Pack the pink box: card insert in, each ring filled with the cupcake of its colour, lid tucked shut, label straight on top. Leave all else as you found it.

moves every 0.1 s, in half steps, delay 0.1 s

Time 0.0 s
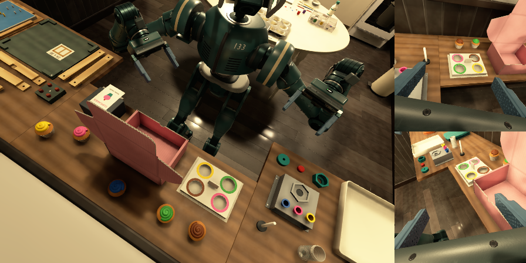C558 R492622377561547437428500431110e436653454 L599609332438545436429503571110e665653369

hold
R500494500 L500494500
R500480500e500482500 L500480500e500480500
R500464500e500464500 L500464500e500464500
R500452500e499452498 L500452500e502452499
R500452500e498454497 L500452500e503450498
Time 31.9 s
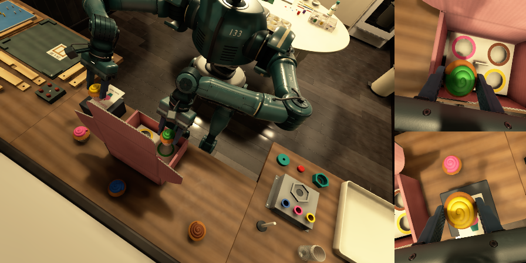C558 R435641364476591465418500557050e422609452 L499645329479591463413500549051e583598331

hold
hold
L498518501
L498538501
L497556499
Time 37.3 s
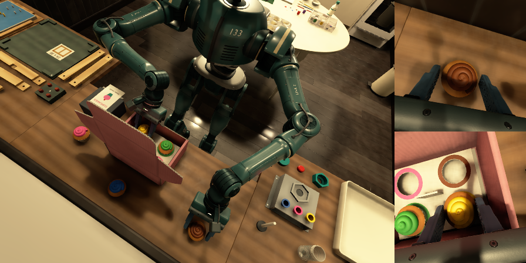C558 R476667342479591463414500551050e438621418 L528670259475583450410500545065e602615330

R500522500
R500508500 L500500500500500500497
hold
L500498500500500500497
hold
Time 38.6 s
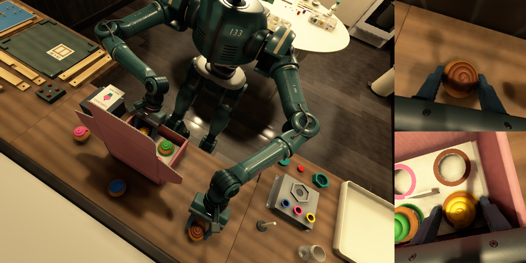C558 R476670342479591463414500551064e438622418 L528670258475583450410500544053e602615330

hold
L500500500500500500508
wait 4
R500478500 L500474500
R500450500 L499446503
R498420501 L496416512
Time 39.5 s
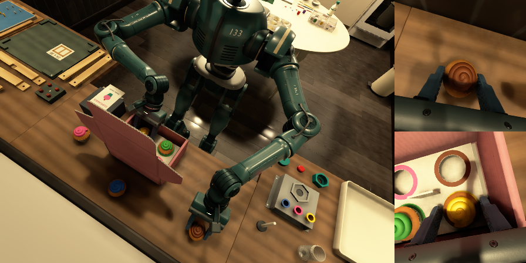C558 R476665341479591463414500551064e438620418 L528665259475583450410500544051e603613330

R491408501500500500503 L494406528
R462418497500496500500 L491410552500502500500
R431442493500494500500 L488426575500506500500
R406474493502492499500 L483452593500508500500e531470506
R397494489500490500503e469492544 L478468604502506499500
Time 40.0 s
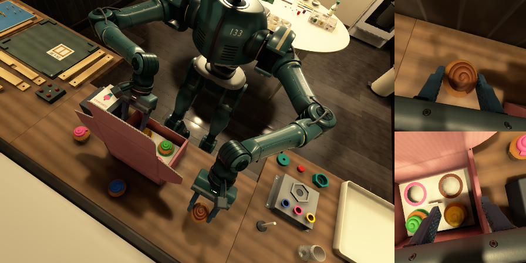C558 R464648341480591463412500548067e434612423 L526644274473583450412500548051e609604331

R393506492500490500500 L470482606502506499500
R392506490500490500503 L460486606500506500500
R393508492500490500500 L448492599500508500500
R395510491499490503500 L437494593502508499500
R398514491499490503500 L426498583502506499500
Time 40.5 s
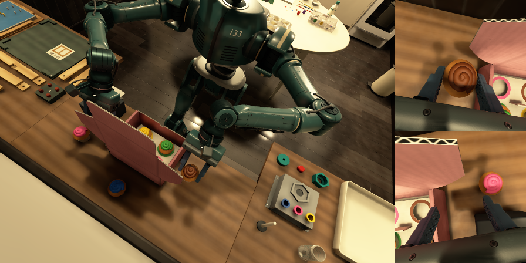C558 R436650339484591461408500539073e428612432 L515641300471583452415500553051e605600330

R402520491500490500500 L418500579500506500500e423488496
R431530493500492500500 L413502575500508500500e416488501
R464538497498494501503 L413502572501508502500e412490506
R487528499 L414504569501506502500
L412504570500506500500
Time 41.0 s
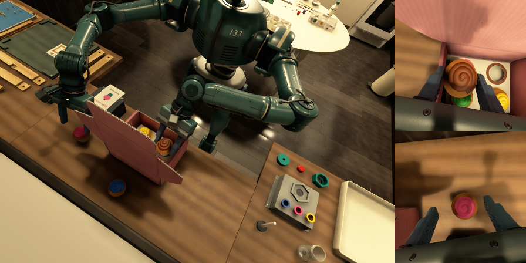C558 R420657338486591460406500533076e428615434 L493641320468583454418500558051e584598331

L415508571500506500500
R503500501 L418512569500506500500
L433516554499506503500
L453516538
L477510520500502500500
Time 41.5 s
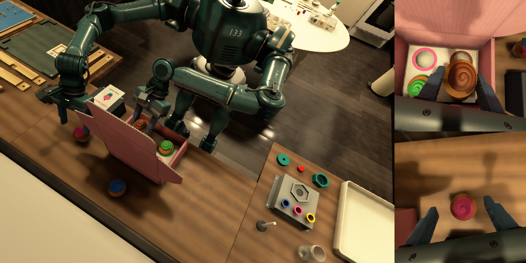C558 R420657338486591460406500533076e428615434 L474645336466583456421500561051e565600337

hold
hold
hold
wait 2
L499498498
hold
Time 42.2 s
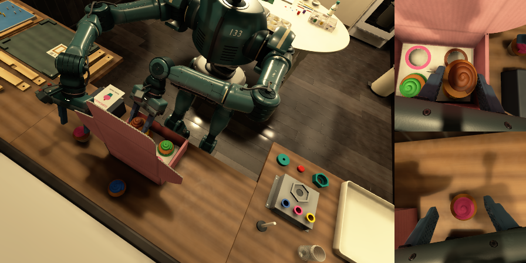C558 R421657338486591460406500533076e428615434 L473645337466583456421500562051e563600338

hold
hold
R500518500500500500497 L489512481
R500536500500500500496 L478526460
R497552499 L472546447
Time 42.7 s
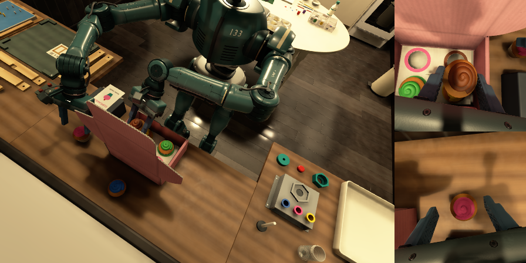C558 R421661338486591460406500533072e428617435 L471647333466583456421500561051e562601338

R497554499500500500497 L470562448
R498550501 L479572466
R498538501500500500497 L492576484
R500522500 L499568498
R500508500500500500497 L500552500500500500513
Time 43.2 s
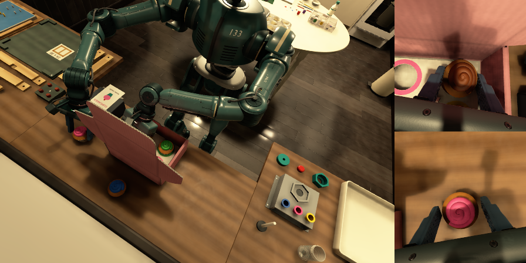C558 R420672338486591460406500533066e428621435 L467665325466583456421500561051e559611339

L500530500
R500500500500500500497 L500512500
hold
R500500500500500500497
hold
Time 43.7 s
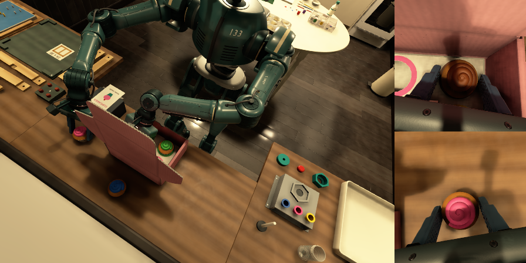C558 R420672338486591460406500533057e428622435 L467668325466583456421500561064e559613339

R500500500500500500497
hold
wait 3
R500500500500500500497
R500500500500500500496
R500500500500500500508
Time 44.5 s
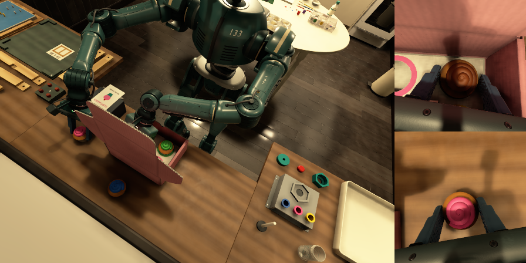C558 R420672338486591460406500533053e428622435 L467669325466583456421500561064e559613339

hold
R500500500500500500508
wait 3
L500478500
R498496501 L500448500
R498476501e499498503 L502414499e507450496
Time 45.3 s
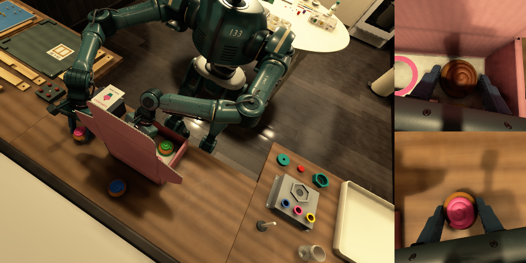C558 R420672338486591460406500533051e428621435 L467664325466583456421500561064e559611339

R500450500e497476499 L508400497500502500497e512442497
R507424503 L523408492498510501496
R513404506500500500508 L542426487497520499500
R532404515 L560452479497530499500
R549414523 L571466477499536498500
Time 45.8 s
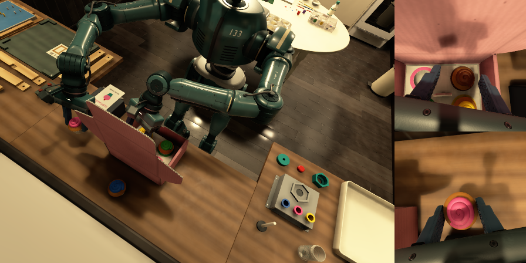C558 R423652339486591460406500533051e427613436 L475643322460582459430502571060e571600334

R572440524 L577476475499538498497
R590462519 L578476477496538498500
R603482503 L580478476496540498497
R607490487502502499500 L580478476497540499500
R604498476 L580480476497538499497
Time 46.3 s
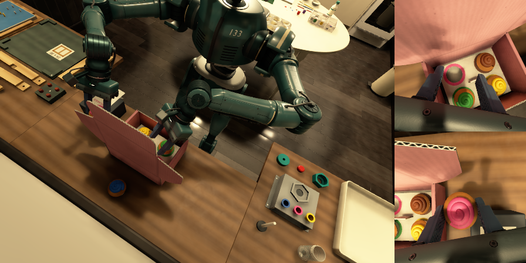C558 R446642341486591460406500534050e428609432 L495637316449582473459505591054e598601330

R603502470 L581478477496538498500
R603504467 L581478477496540498497
R600502467 L577478475497540499500
R602502466 L571480470497538499497
R600504467 L559482466496538498500
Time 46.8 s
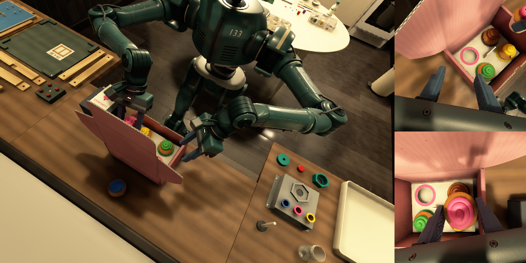C558 R473643333485591461406500534050e439608415 L516631309443581489492508599045e618603333

R602510468 L544484461496540498497
R595514470 L531484456496540498500
R575516476 L516488448496540498497
R551514483499502498500 L503490443496538498500
R526508492 L487492437496538498497
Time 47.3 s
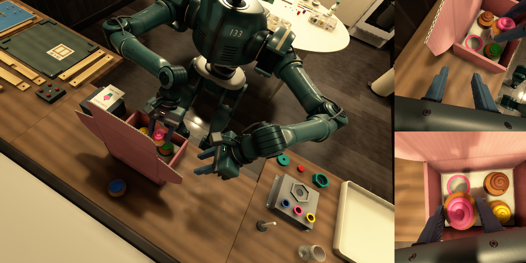C558 R494646325485591461406500535050e453609402 L523627296444582506527511596039e614604332

L476492435494536499500
R500500500 L475494445494528499500
L482496462496520498500
L491498479497510499500
hold
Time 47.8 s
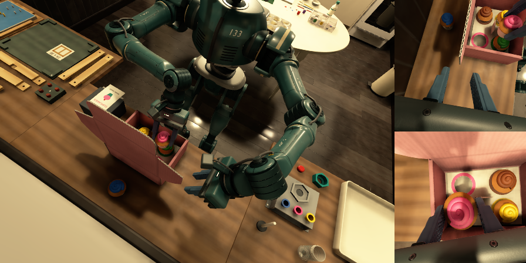C558 R495647325486591460406500535050e454609402 L518626285447583517548513587036e596601330

hold
hold
R488512479
R478526457
R472544444
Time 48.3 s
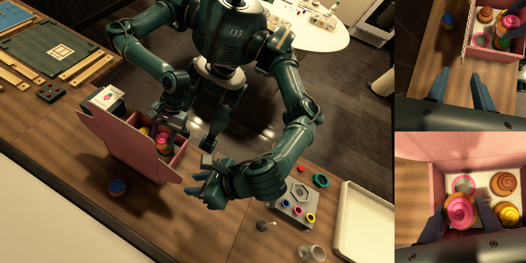C558 R494648322486591461406500535050e454609402 L518626285447583516548514587036e595601330

R473558446
R480572463
R489578481
R497568495
R500554500500500500514
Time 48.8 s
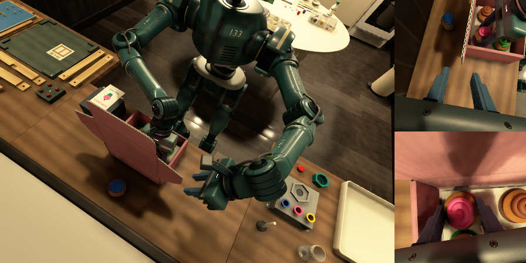C558 R489666313485591461406500535050e459618399 L518626284447583516548514587036e595601330

R500530500
R500512500
hold
hold
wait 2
R500474500
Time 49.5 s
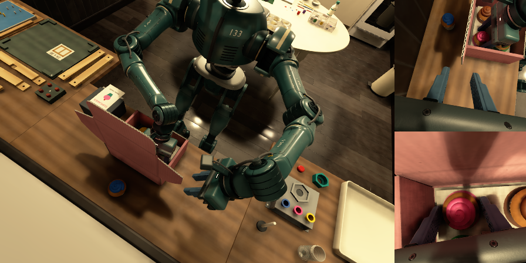C558 R489670313485591461406500535064e459620399 L518626285447583516548514587036e595601330

R501446502
R498414504
R495398511500498500497
R481406532498492501500
R465424559497484502497
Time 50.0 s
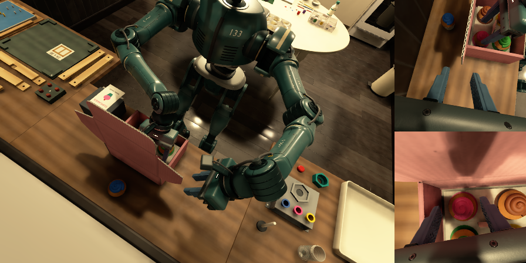C558 R488652314486591460406500534061e455610401 L518626285447583516548514587036e595601330

R452446583497478502500
R447464593497476502497
R448474595498476501500
R448476595498476501497
R447474598498476501500
